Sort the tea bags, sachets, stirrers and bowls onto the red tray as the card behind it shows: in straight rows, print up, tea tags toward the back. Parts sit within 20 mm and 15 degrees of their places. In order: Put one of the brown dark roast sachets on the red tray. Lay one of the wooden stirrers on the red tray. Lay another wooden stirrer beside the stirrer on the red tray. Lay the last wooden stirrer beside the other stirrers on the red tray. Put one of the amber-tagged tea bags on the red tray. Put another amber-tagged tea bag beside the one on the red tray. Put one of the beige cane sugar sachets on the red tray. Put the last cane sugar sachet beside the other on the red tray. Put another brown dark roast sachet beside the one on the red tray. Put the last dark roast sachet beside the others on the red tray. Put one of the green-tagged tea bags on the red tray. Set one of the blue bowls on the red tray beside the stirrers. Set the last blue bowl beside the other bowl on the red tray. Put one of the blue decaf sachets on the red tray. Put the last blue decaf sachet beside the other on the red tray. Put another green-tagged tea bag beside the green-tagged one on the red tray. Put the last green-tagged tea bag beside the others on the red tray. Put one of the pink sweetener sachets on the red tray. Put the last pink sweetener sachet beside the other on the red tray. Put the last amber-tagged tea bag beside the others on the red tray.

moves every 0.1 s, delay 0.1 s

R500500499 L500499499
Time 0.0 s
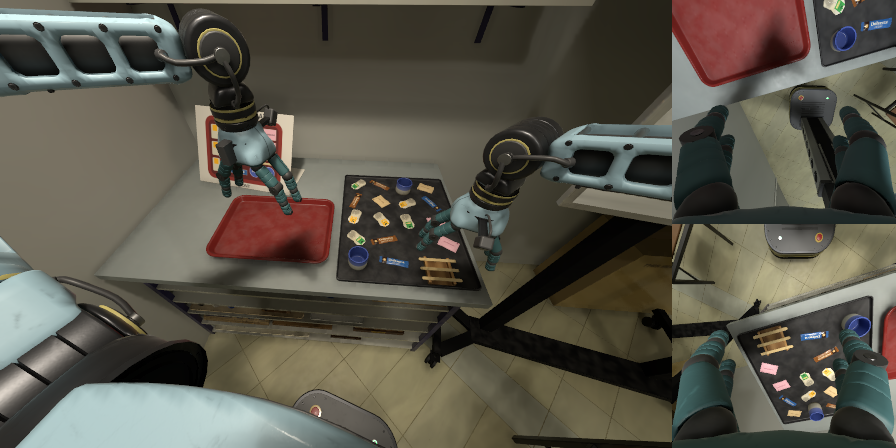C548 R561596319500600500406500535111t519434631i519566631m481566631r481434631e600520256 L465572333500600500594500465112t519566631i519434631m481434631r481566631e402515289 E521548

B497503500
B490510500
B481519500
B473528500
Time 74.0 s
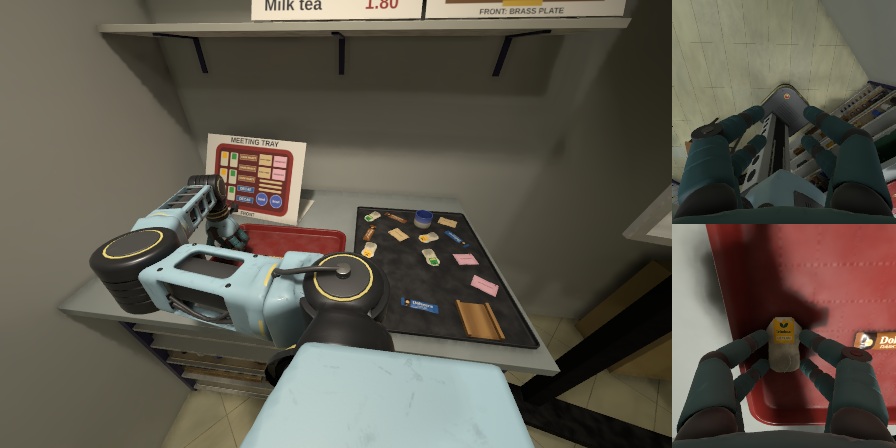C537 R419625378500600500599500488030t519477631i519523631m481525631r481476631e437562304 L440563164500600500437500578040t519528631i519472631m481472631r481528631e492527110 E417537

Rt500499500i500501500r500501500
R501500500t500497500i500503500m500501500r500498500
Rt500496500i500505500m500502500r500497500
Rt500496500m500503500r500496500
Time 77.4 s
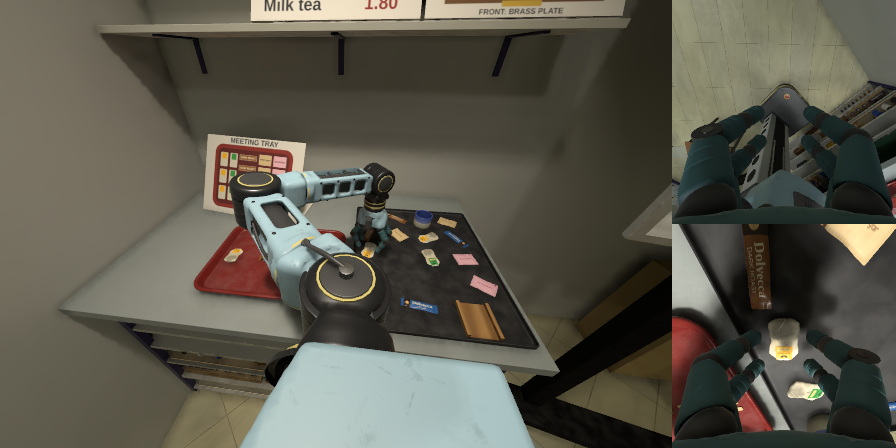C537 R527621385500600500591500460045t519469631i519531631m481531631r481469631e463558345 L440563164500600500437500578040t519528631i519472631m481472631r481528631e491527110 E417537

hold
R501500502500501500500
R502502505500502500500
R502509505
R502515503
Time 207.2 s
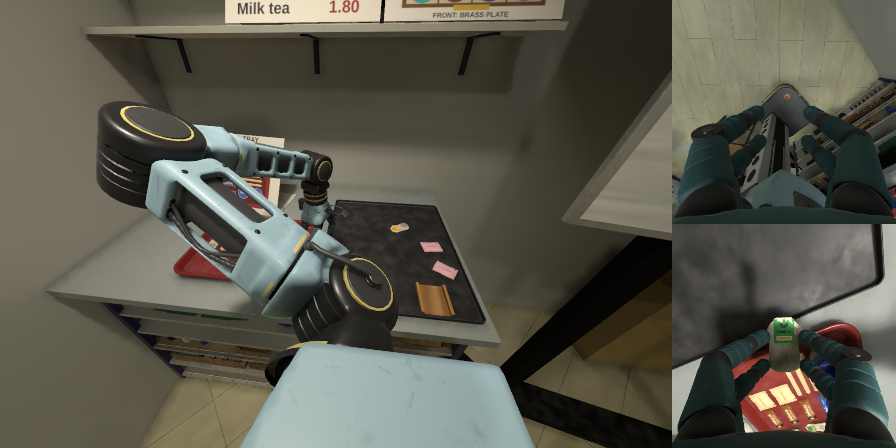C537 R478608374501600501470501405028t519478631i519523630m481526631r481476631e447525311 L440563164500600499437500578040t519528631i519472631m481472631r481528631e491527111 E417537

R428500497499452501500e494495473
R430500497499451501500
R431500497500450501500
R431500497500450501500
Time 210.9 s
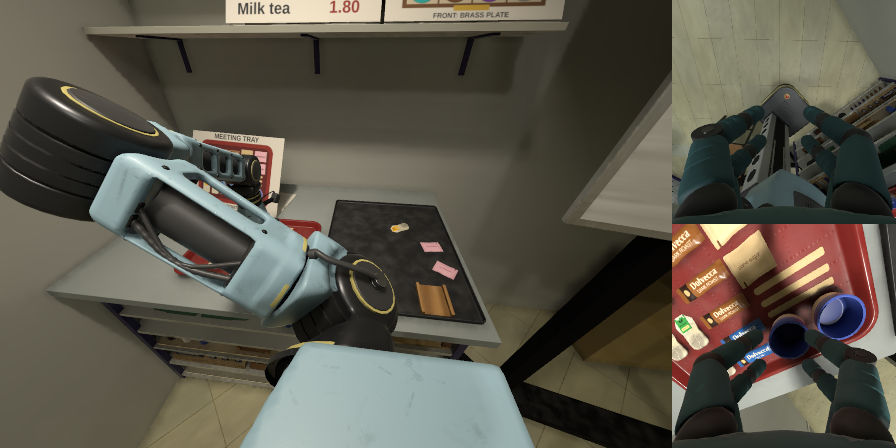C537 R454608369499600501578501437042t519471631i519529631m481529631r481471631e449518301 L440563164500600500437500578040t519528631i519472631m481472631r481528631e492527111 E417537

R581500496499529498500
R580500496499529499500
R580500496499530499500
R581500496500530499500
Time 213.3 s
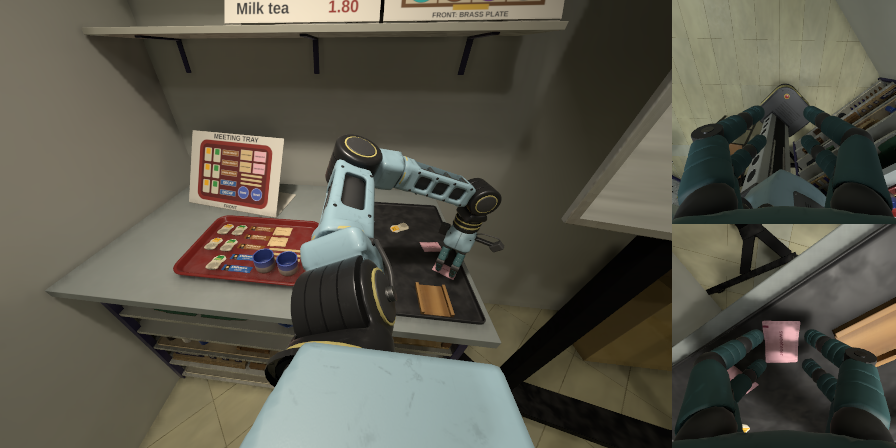C537 R581622364500600500439500421042t519471631i519529631m481529631r481471631e508545356 L440563164500600500437500578040t519528631i519472631m481472631r481528631e491527110 E417537

R500500500
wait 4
R499500499
hold
hold
hold
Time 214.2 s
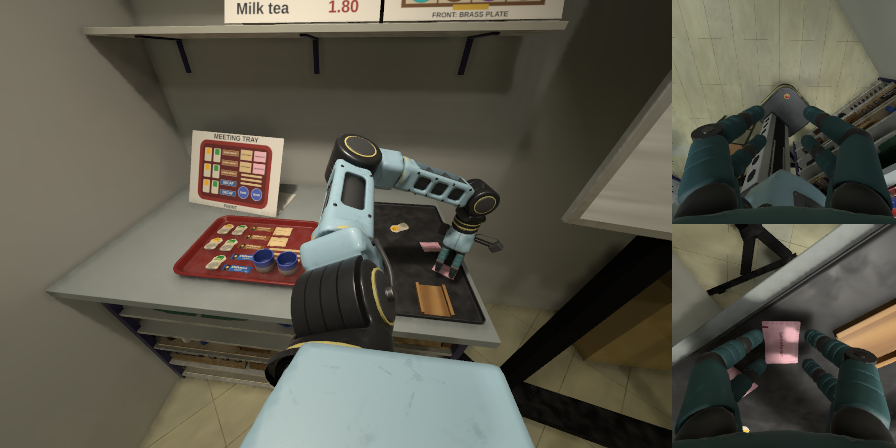C537 R581622364500600500439500421042t519471631i519529631m481529631r481471631e508545356 L440563164500600500437500578040t519528631i519472631m481472631r481528631e491527110 E417537

R501500502
R501502504
R501507503
R500511501
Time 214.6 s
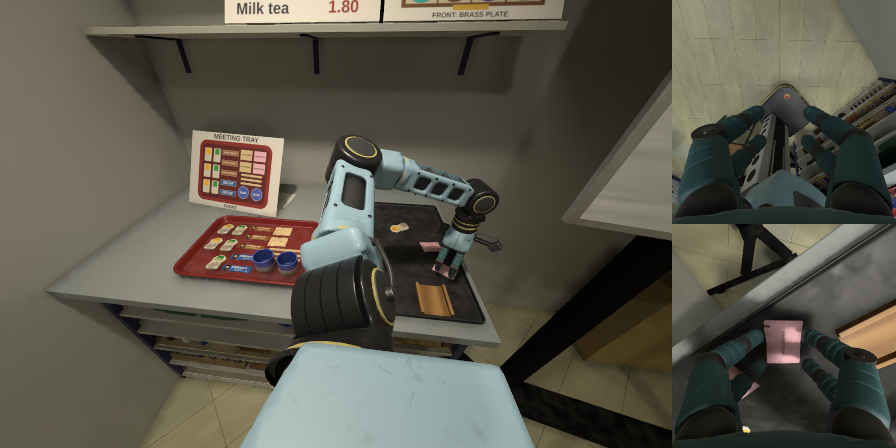C537 R581624365500600500439500421042t519471631i519529631m481529631r481471631e509545356 L440563164500600500437500578040t519528631i519472631m481472631r481528631e491527110 E417537

R500511500
R500508500
hold
hold
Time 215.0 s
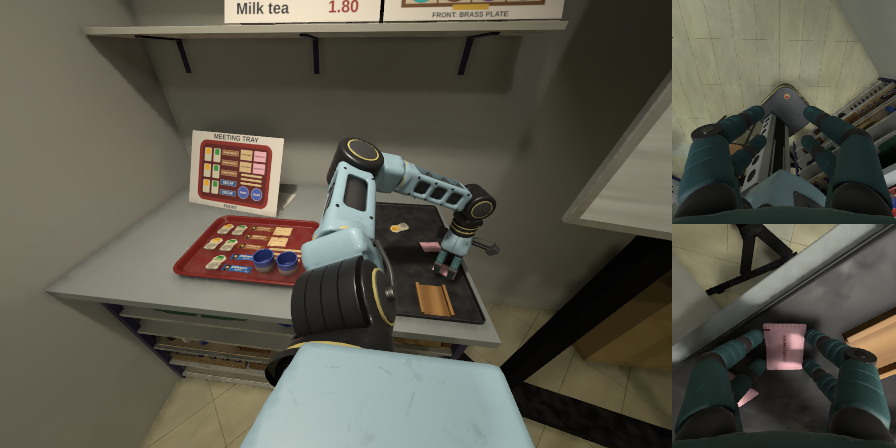C537 R581626365500600500439500421042t519471631i519529631m481529631r481471631e509547356 L440563164500600500437500578040t519528631i519472631m481472631r481528631e491527110 E417537

hold
Rt500505500i500495500m500495500r500505500
hold
Rt500505500i500495500
Rt500505500i500498500m500496500r500505500
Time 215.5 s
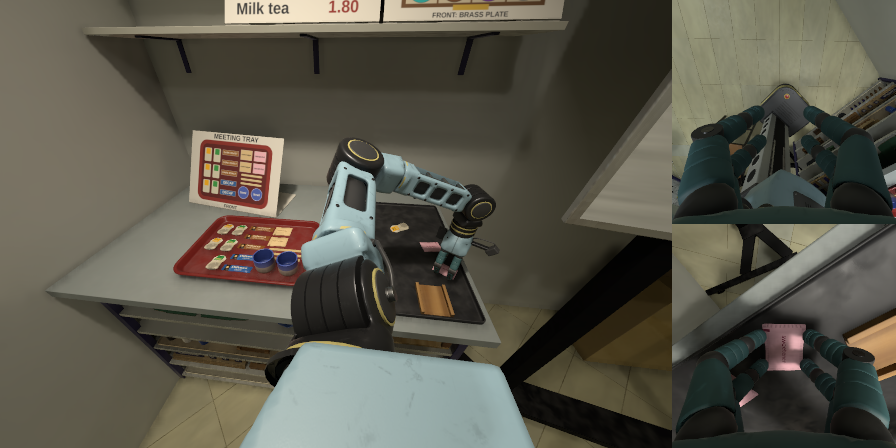C537 R581626365500600500439500421034t519475631i519526631m481525631r481475631e509547356 L440563164500600500437500578040t519528631i519472631m481472631r481528631e491527110 E417537

Rt500505500i500500499m500496500r500505500
Rt500505500i500501500m500496500
Rt500505500m500496500r500505500
Rt500505500m500496500r500505500
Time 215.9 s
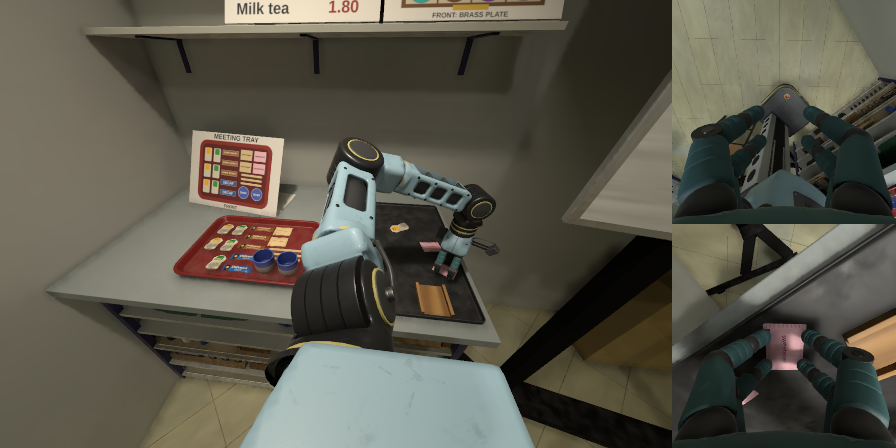C537 R581626365500600500439500421030t519480631i519526631m481522631r481479631e509546356 L440563164500600500437500578040t519528631i519472631m481472631r481528631e491527110 E417537

Rt500501500m500500501r500505500
Rt500503499i500496499m500496499r500503499
Rt500505498i500492498m500493498r500507498
hold
R500500499
R500496499
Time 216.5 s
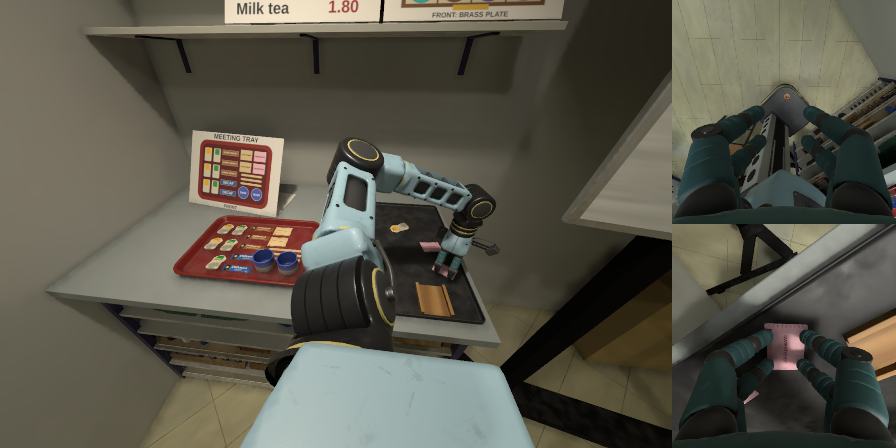C537 R581626365500600500439500421026t519481631i519524631m481522631r481480631e509547356 L440563164500600500437500578040t519528631i519472631m481472631r481528631e491527110 E417537

R500491499
R500484500
R500479500
R499474499
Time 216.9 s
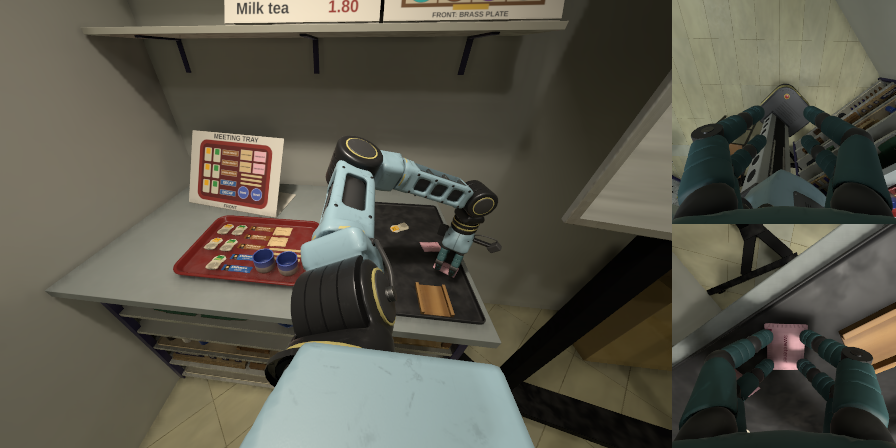C537 R581620365500600500439500421026t519481631i519524631m481522631r481480631e508545356 L440563164500600500437500578040t519528631i519472631m481472631r481528631e491527110 E417537

R499477499
hold
hold
hold
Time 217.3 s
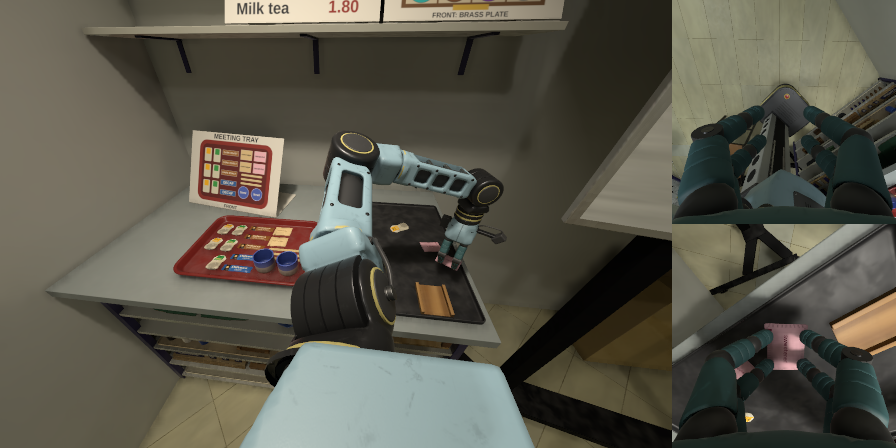C537 R581616365500600500439500421026t519481631i519524631m481522631r481480631e507543356 L440563164500600500437500578040t519528631i519472631m481472631r481528631e491527110 E417537

hold
R489499502
R476499506500502500500
R458499511500512500500
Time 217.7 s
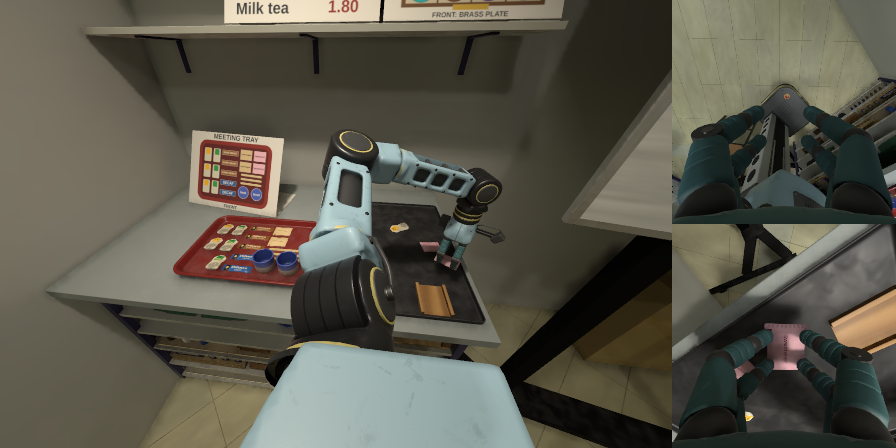C537 R576616366500600500437500422026t519482631i519524631m481523631r481481631e504541355 L440563164500600499437500578040t519528631i519472631m481472631r481528631e491527110 E417537

R444499514500524500500
R435499516500535500500
R432499517500541501500
R433500517500544501500
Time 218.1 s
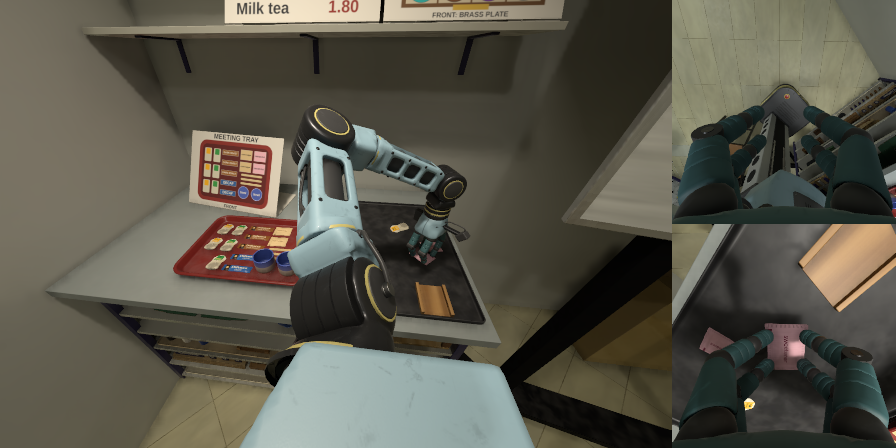C537 R555616372501600501412501453026t519482631i519524631m481523631r481481631e490530350 L440563164500600499437500578040t519528631i519472631m481472631r481528631e491527110 E417537

R435500517500545501500
R437500516500546501500
R439499516500546501500
R441499515500546502500
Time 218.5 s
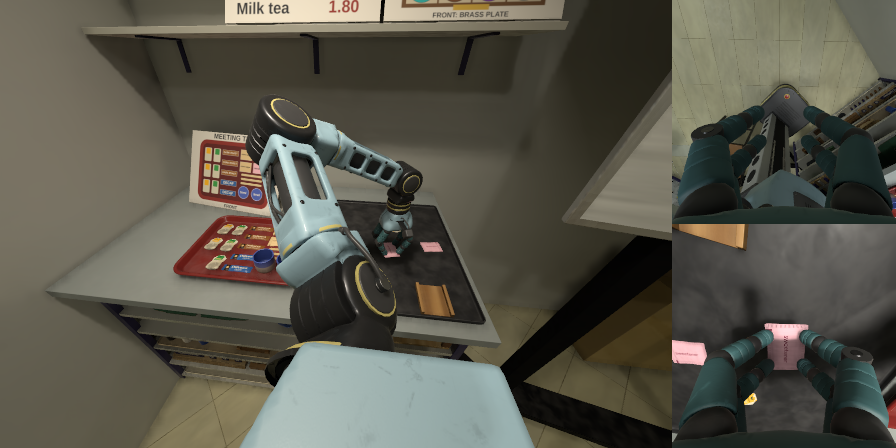C537 R533616378501600500400501505026t519482631i519524631m481523631r481481631e474528343 L440563164500600499437500578040t519528631i519472631m481472631r481528631e491527110 E417537

R442500515500546502500
R443500515500546502500
R443500515500546501500
R442499515500546501500
